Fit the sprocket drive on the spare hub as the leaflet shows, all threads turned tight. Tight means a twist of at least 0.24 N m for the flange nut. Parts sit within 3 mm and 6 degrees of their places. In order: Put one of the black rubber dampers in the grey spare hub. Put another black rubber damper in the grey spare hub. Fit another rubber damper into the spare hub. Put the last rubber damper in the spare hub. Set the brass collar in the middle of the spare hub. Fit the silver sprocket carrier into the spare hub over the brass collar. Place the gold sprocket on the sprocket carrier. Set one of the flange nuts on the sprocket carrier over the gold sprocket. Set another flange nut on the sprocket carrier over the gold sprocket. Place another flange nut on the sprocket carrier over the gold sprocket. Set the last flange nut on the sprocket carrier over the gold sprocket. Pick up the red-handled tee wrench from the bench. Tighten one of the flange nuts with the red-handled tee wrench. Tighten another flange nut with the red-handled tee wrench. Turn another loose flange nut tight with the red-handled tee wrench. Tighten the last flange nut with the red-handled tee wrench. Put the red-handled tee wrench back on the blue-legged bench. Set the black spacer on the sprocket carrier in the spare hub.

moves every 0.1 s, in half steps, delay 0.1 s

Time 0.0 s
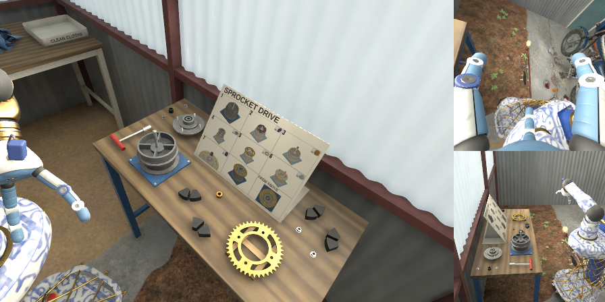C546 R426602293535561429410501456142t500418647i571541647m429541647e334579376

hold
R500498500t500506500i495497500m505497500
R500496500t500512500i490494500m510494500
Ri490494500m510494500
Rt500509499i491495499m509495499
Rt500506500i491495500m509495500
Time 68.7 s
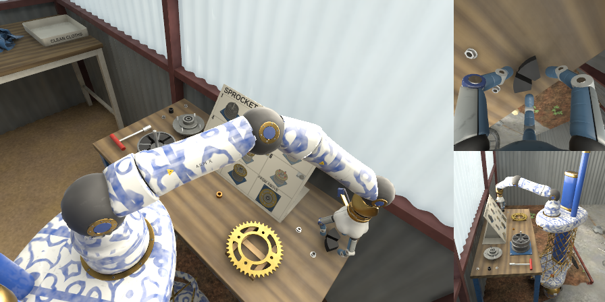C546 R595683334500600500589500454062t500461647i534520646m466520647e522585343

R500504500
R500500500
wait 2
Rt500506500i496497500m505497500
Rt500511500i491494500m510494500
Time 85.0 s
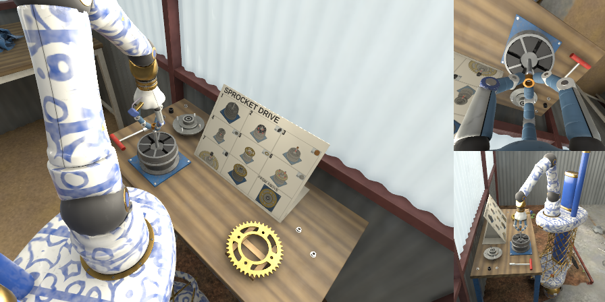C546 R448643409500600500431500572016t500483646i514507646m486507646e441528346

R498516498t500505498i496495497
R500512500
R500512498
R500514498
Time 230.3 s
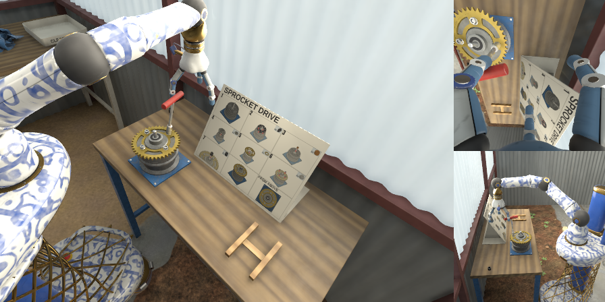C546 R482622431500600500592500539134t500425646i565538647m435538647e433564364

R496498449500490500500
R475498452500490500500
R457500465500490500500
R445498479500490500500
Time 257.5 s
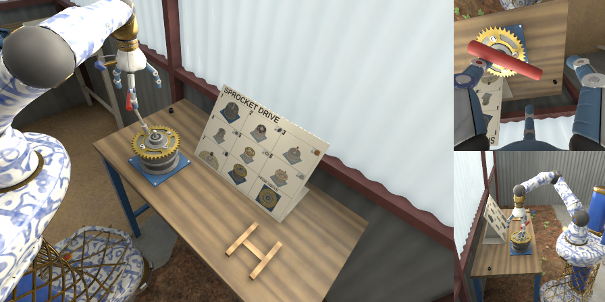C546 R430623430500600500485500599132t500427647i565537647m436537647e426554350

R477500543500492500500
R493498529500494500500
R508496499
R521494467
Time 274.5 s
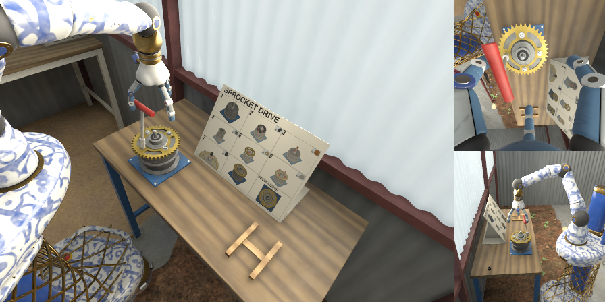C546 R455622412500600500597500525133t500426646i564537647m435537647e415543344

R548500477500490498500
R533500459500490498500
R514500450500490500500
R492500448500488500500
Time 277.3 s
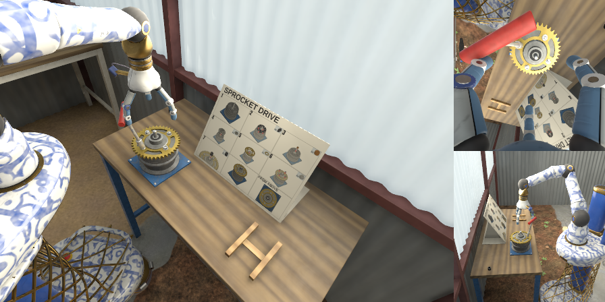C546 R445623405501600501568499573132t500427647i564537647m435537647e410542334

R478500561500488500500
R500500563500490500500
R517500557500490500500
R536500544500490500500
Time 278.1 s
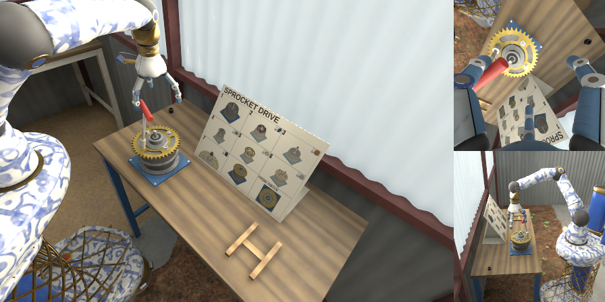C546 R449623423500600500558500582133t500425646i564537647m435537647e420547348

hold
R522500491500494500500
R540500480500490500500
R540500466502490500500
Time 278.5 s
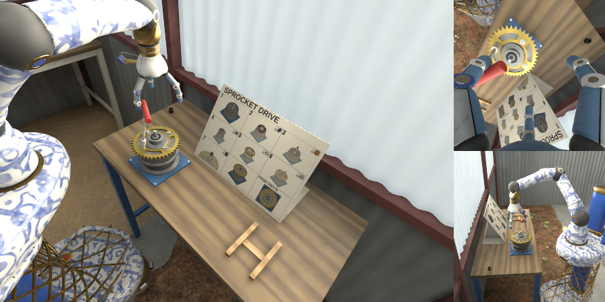C546 R452623422500600500556500583133t500425646i564537647m435537647e421548347

R525500453500490500500
R504498446500488500500e489502454
R484500447500488500500e480496448
R462500456500488500500e471490453
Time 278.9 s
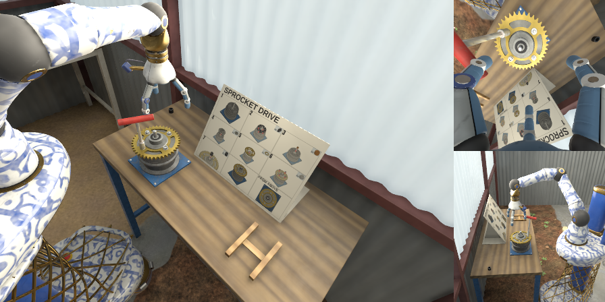C546 R455623412500600501549499587132t500426647i564537647m435537647e419548338

R446500467498490500500e467484463
R439500489498490500500
R436500506500488500500
R443498528500488502500
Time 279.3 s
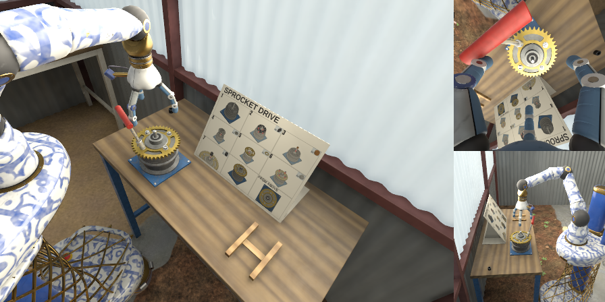C546 R444623407501600500542499591132t500427647i564537647m435537647e412545333

R451498543500490502500
R471500556500490502500
R487500561500490500500
R503500549500492500500
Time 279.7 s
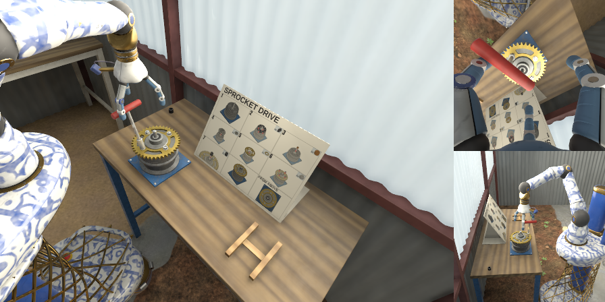C546 R436623416500600500534500594132t500426647i564537647m435537647e415544341

R508500530500494500500
R507496493
R504494460502500500500e490502460
R508492436e483504441
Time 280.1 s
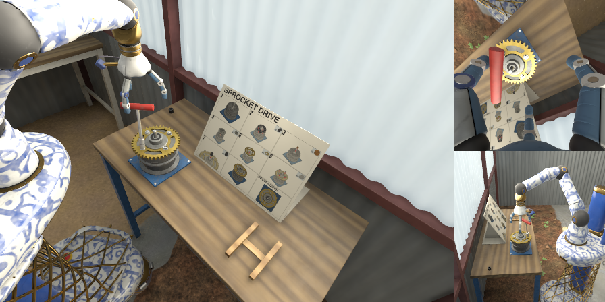C546 R437622419500600500531500595133t500426646i564537647m435537647e415545340

R517492432
R514494448
R505498466
R500500484
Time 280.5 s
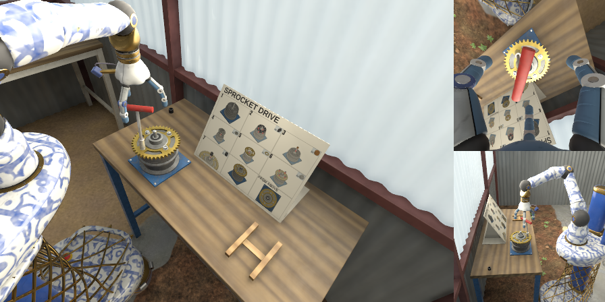C546 R439621407500600501531499595133t500426646i564537647m435537647e411545331

hold
hold
hold
hold
R499496496490486500500
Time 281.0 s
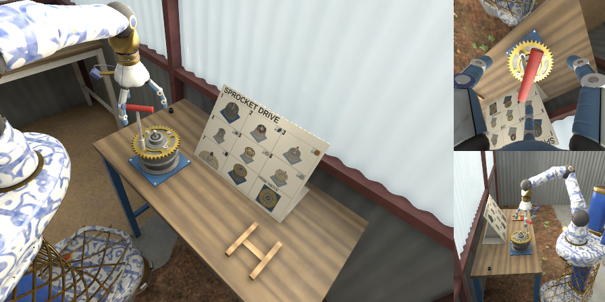C546 R439621406500600501531499595133t500426646i564537647m435537647e411545330

R496492487482470501500
R495492481477466505500
R494494471479470505500
R495496469488480502500
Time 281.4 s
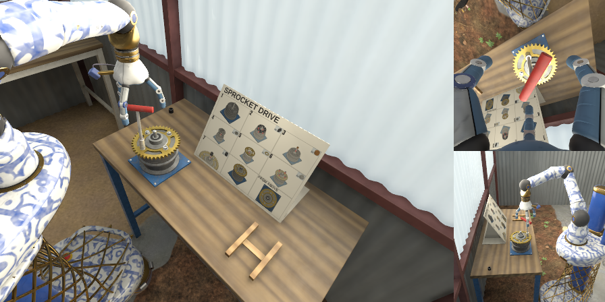C546 R438620402499599488512512599133t500426646i564537647m435537647e413545334

R496498471
R499500482
hold
hold
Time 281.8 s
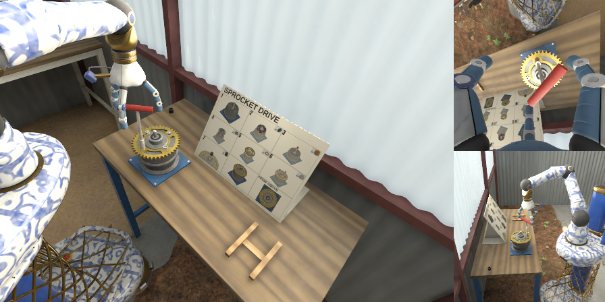C546 R438620397500599484506515599133t500426646i564537647m435537647e411545331

hold
Ri492495500m508496500
Ri479488503m521489503
Ri474485503m527485503
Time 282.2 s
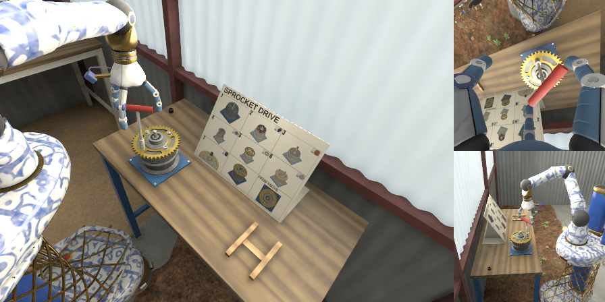C546 R438620398500599484506516599122t500426646i557533648m442533647e411545332

Ri473485500m526485500
Ri471488499m528488499
Ri472493499m528493499
Ri472496499m527496499
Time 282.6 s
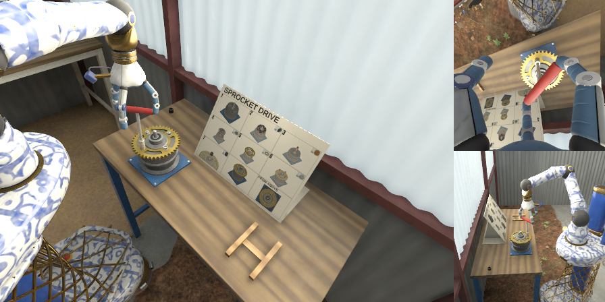C546 R438620398500599484506516599113t500426647i555524649m445524648e411545331

R500498500498500500500
hold
R500500500
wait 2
R497500491506506499500
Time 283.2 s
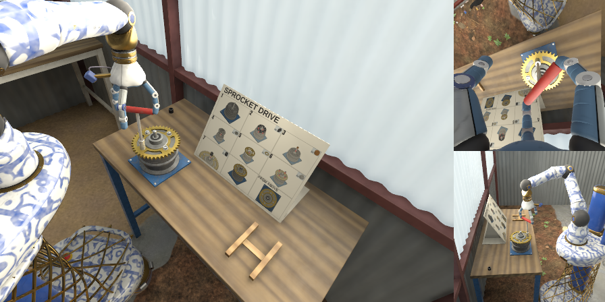C546 R438620398500599484506516598113t500426647i555524649m445524648e411544332

R495502483512516498500e484506461
R489502478515538496500e472498459
R486502484512560498500e460484472
R484500496506576499500e458470498
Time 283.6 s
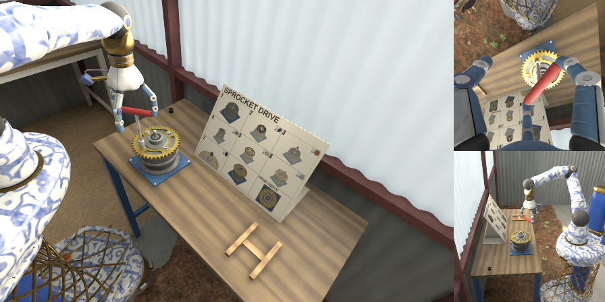C546 R436620394499600492526508596113t500426647i555524649m445525648e405543324

R485498506502582500500e462464521
R488498514500586500500e465460533
R489498517500586500500e466462537
R493498517500588500500e466466539
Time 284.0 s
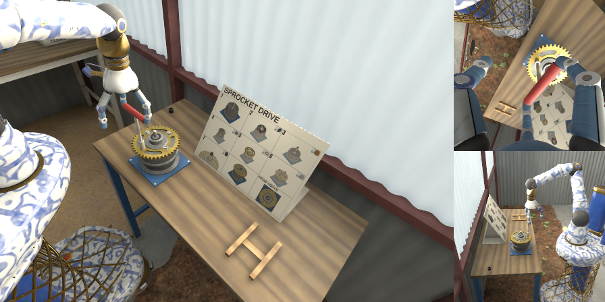C546 R433620396497600495576506564113t500426647i555524649m445525648e398535331

R495498517502586502500e468468540
R499498518502586502500e469470542
R501500518502586500500e469474542
R503500519502586500500e469478542
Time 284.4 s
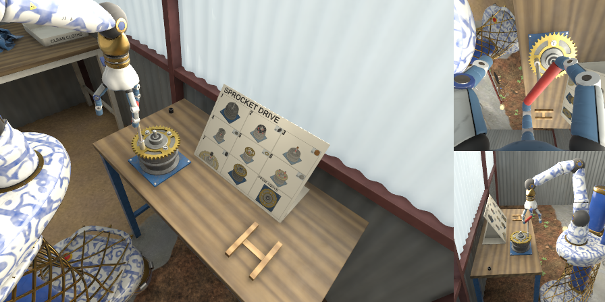C546 R432620399494600498600506505113t500426647i554524649m444525648e391529340

R505498517502586500500e474480540
R511498518502586500500e476484539
R514498516502586500500e478488535
R514498514502586500500e481490531
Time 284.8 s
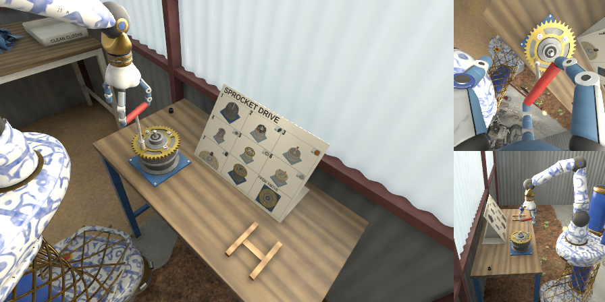C546 R434620403494600502583506445113t500426647i553522649m443526648e386525348

R517500511500582498500
R513500506500564498500
R510498504502540498500
R506498503502520498500
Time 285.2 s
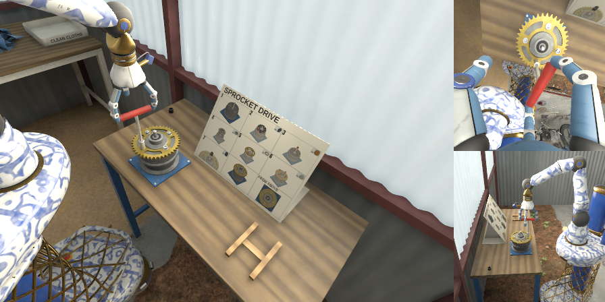C546 R436620405496600504546505411113t500426647i551516649m442534647e384524353

hold
hold
hold
R496498497500472498500
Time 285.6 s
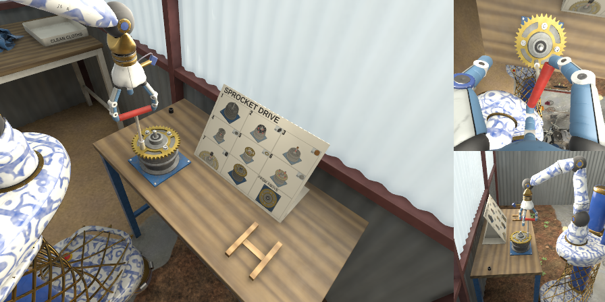C546 R437620405496600505541506409113t500426647i550515649m442535647e384524353

R491498495500446498500
R493498495500456498500
hold
hold
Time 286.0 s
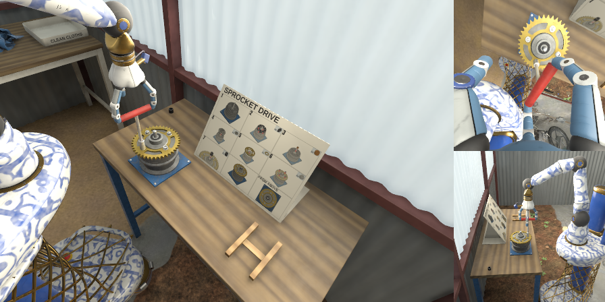C546 R435620404495600503564506423113t500426647i551520649m441529648e385524351

hold
R500484500
R502468500500494498500
R511462496501474496500
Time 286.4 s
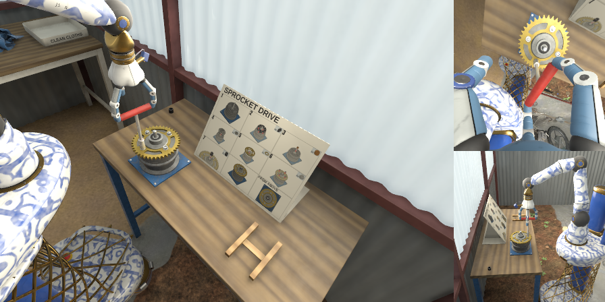C546 R435617404496600503565505424113t500426647i552520649m442529648e383524351

R520466491501452496500
R529476484501436496500
R533488483499428496500
R533494483499424496500
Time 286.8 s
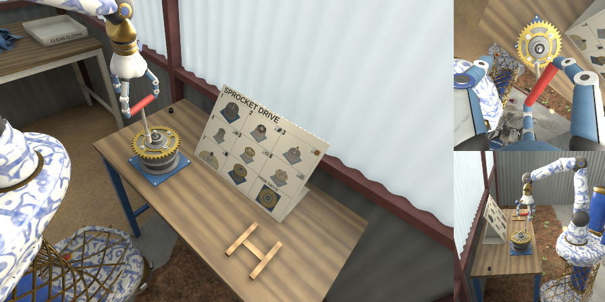C546 R441612402497600502591504458113t500426647i552521649m442528648e387526345

R533496485499422496500
R533496485498424498500
R533496485496426497500
R531504485496430497500
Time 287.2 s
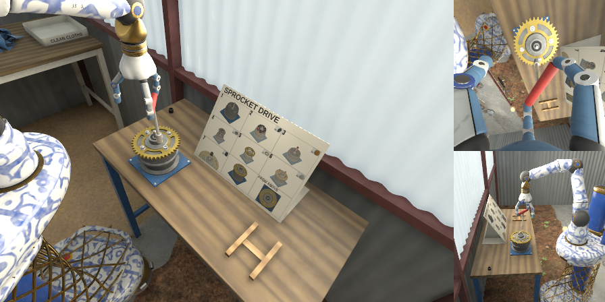C546 R448611398498600500599502513113t500426647i552521649m442528648e397532338

R526512486498440498500
R515518492500464498500
R504522499
R498516502
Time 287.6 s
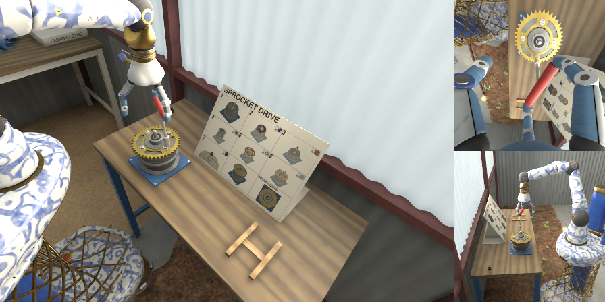C546 R452615396499600499591501542113t500426647i552521649m442528648e403537335

hold
hold
hold
hold
hold
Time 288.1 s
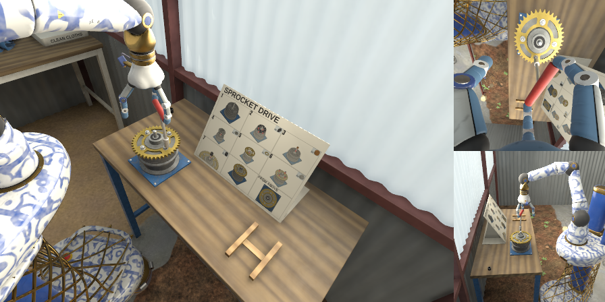C546 R452616397499600499591501541113t500426647i552521649m442528648e403537335

hold
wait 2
R499502504499500504500
R499506508497502508500
hold
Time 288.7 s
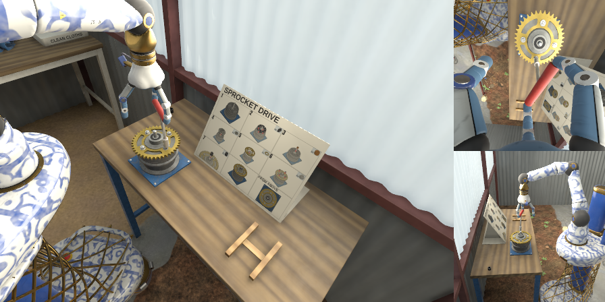C546 R451616397497600498591504541113t500426647i552521649m442528648e405538336

R500500502500500502500
R498498500
hold
hold
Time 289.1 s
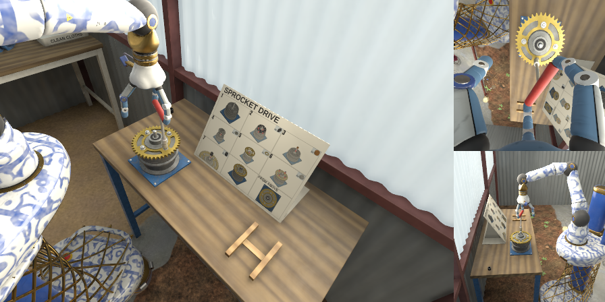C546 R451617398496600498591505541113t500426647i552521649m442528648e405538336

hold
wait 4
R500498502
R500500502
R500504500
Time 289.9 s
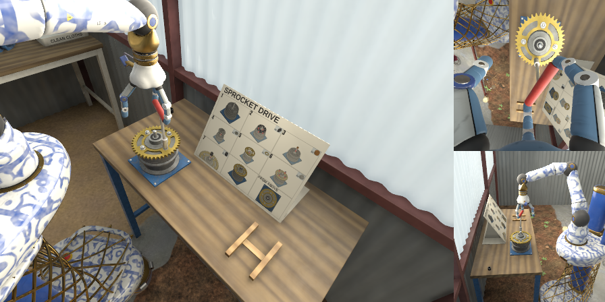C546 R451617398496600498591505541113t500426647i552521649m442528648e405538336

R501504496500492500500
R503500496500486500500
R502500502500506500500
R499500508500526500500
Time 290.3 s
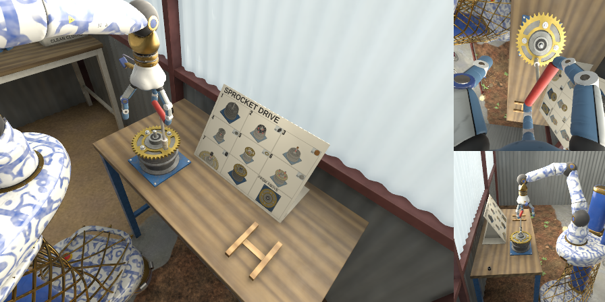C546 R452617398496600498590505543113t500426647i552521649m442528648e406538336

R499500504500506500500
R499500496500480500500
R498500498500494500500
R498500502500520500500
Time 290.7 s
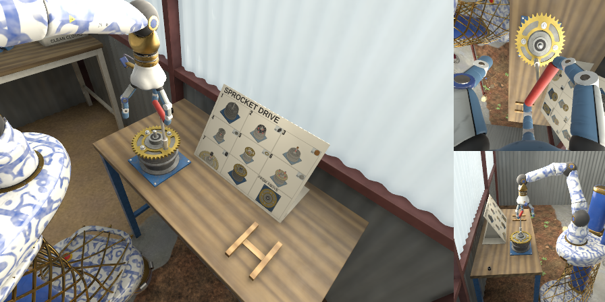C546 R451617398496600498591505542113t500426647i552521649m443528648e406538336

R500500500500504500500
R501500494500480500500
R502500498500496500500
R501500504500520500500
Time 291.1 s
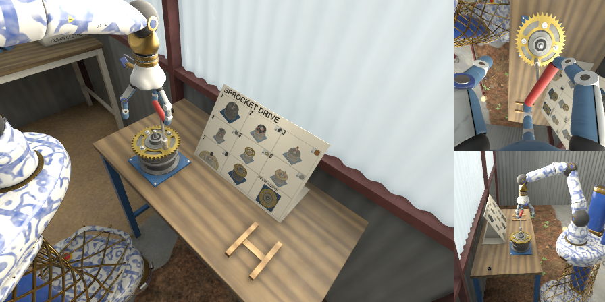C546 R451618397495600498591505542113t500426647i552521649m443528648e406538336

R499500504500504500500
R501500496500478500500
R501500496500486500500
R500500502500506500500
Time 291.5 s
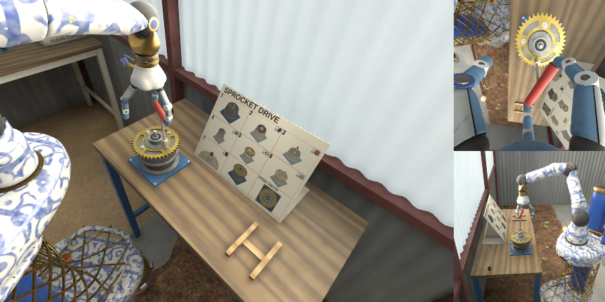C546 R452618397495600497589505545113t500426647i552521649m443528648e406538336

R497500504500512500500
hold
hold
hold
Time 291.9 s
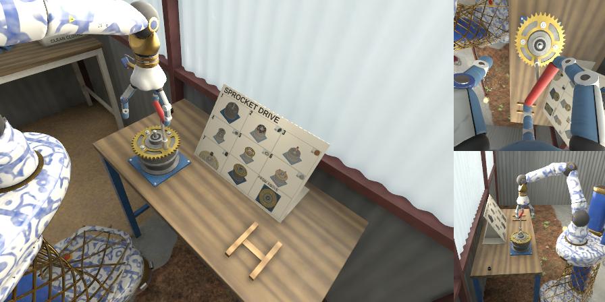C546 R451618398495600498592505540113t500426647i552521649m443528648e406538336

hold
R500502500
R500506500
hold
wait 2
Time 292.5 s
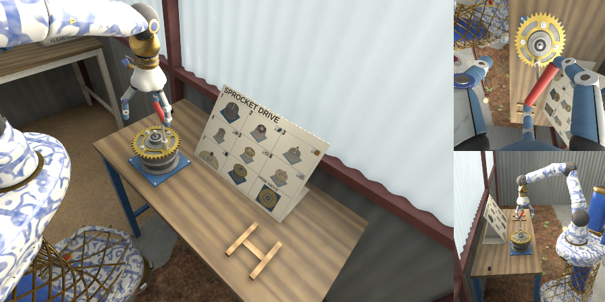C546 R451619398495600498591505540113t500426647i552521649m443528648e406538336

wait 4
Ri512507500m491505500
Ri515509499
Ri517510497m490506499
R500502500i515510496m491506498
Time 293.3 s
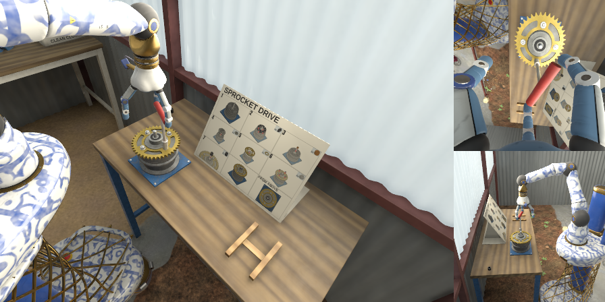C546 R451619398495600498592505540129t500426647i565529649m435532648e406538336

Ri504507498m498504499
R500500500i497505499m502503499
hold
Ri496502500
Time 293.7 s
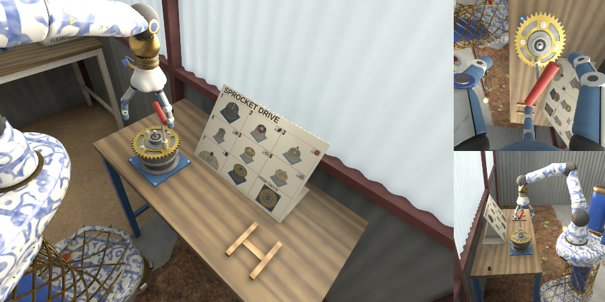C546 R451619398495600498591505540133t500426646i567536647m435536647e406538336

hold
Ri499501500
hold
hold
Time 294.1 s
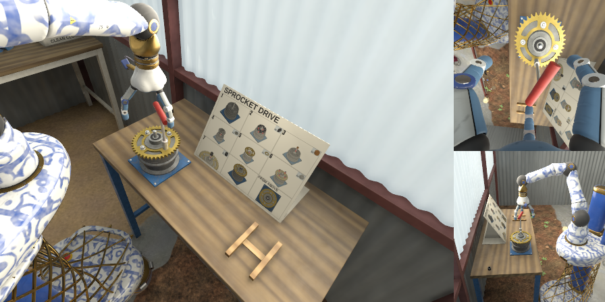C546 R451619398495600498592505540133t500426647i565537647m435537647e406538336

hold
hold
hold
R520508499500500498500e517512497
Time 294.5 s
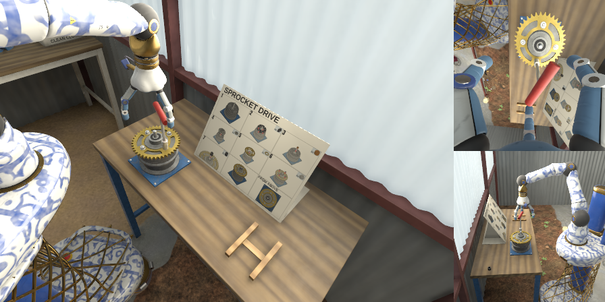C546 R451619398495600498592505540133t500426647i565537647m435537647e406538336

R540514502501500496500
R549514524503500496500
R547508548503500494500
R541506559503500494500
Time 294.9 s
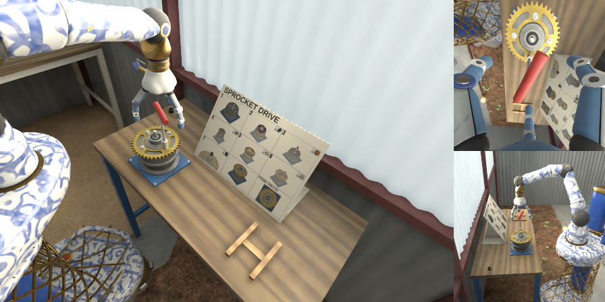C546 R461621403498600499592502540133t500426647i565537647m435537647e414543340

R538504556503498494500
R536502552501496496500
R541500549500492498500
R547500536500490498500
